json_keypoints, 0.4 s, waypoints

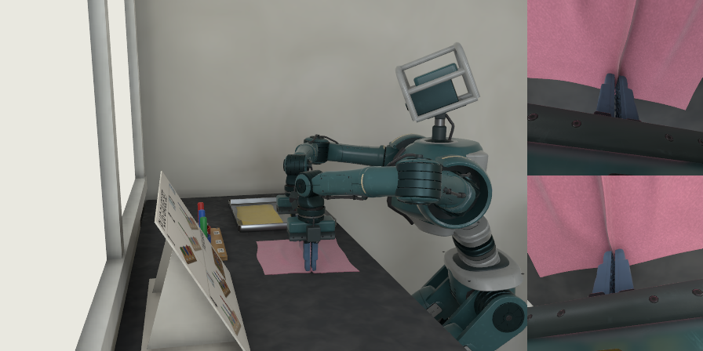R 428 29 864, 0 5 -100, 99 13 0, 3. L 402 255 864, 1 -3 -100, -99 -13 0, 4. Base. Camera 475 1543 1357, 3 -98 -20, -100 -3 -1
{"right": {"points": [428.1, 23.2, 983.8, 416.4, 27.6, 863.9, 439.0, 30.6, 864.0]}, "left": {"points": [400.9, 258.7, 983.7, 389.6, 253.1, 863.8, 413.5, 256.2, 863.8]}, "base": [0.0, 0.0, 0.000]}

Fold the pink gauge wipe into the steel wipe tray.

{"right": {"points": [429.2, 24.7, 1022.1, 416.4, 28.8, 902.2, 441.4, 32.1, 902.3]}, "left": {"points": [402.1, 258.4, 1021.5, 391.7, 253.2, 901.6, 411.6, 255.7, 901.5]}, "base": [0.2, 0.2, 0.000]}
